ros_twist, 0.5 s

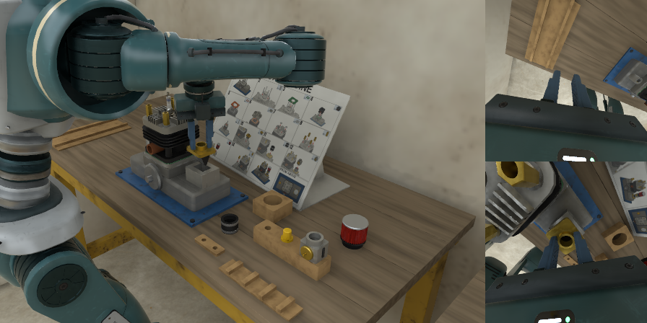R 352 -48 163, 0 3 -100, 89 -46 -1, 28. L 315 471 261, 1 -1 -100, 23 -97 1, 22. Base. Camera -237 -821 619, 61 65 -46, 73 -69 0

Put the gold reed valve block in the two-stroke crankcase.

right_twist: {linear: {x: -0.006, y: -0.015, z: -0.017}, angular: {x: 0.12, y: 0.00, z: 0.07}}
right_gripper: {position: 0.000}
left_twist: {linear: {x: 0.000, y: 0.000, z: 0.000}, angular: {x: 0.00, y: 0.00, z: 0.00}}
left_gripper: {position: 0.022}
cmd_vel: {linear: {x: 0.000, y: 0.000}, angular: {z: 0.000}}
